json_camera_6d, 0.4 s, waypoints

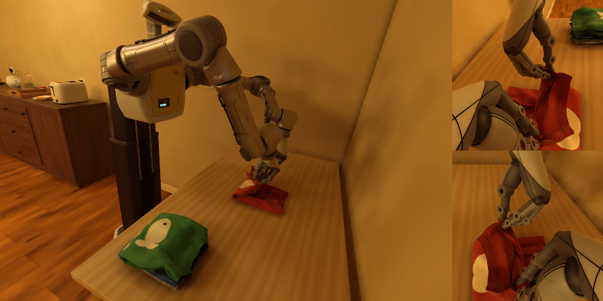R 126 111 847, -46 73 51, 83 15 53, 0, tips 18 44 133, 24 60 136, 6 59 134, -11 53 131. L 185 66 964, -47 72 51, -15 -64 76, 0, tips 17 -43 134, 25 -58 137, 6 -54 135, -11 -51 131. Base. Camera 1313, 8 -92 -39
{"right": {"position": [0.126, 0.111, 0.847], "rotation": [-0.309, -0.668, 0.676, 0.834, 0.151, 0.531], "gripper": 0.000, "thumb": [0.018, 0.044, 0.133], "index": [0.024, 0.060, 0.136], "middle": [0.006, 0.059, 0.134], "ring": [-0.011, 0.053, 0.131]}, "left": {"position": [0.185, 0.066, 0.964], "rotation": [-0.870, -0.275, -0.409, -0.154, -0.637, 0.755], "gripper": 0.000, "thumb": [0.017, -0.043, 0.134], "index": [0.025, -0.058, 0.137], "middle": [0.006, -0.054, 0.135], "ring": [-0.011, -0.051, 0.131]}, "base": [0.000, 0.000, 0.000]}

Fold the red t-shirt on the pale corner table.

{"right": {"position": [0.163, 0.159, 0.844], "rotation": [-0.225, -0.703, 0.675, 0.825, 0.231, 0.515], "gripper": 0.000, "thumb": [0.021, 0.071, 0.120], "index": [0.021, 0.041, 0.128], "middle": [0.006, 0.051, 0.131], "ring": [-0.011, 0.053, 0.131]}, "left": {"position": [0.222, 0.114, 0.962], "rotation": [-0.831, -0.272, -0.485, -0.182, -0.691, 0.699], "gripper": 0.000, "thumb": [0.021, -0.075, 0.119], "index": [0.020, -0.036, 0.127], "middle": [0.006, -0.045, 0.131], "ring": [-0.011, -0.052, 0.131]}, "base": [0.000, 0.000, 0.000]}
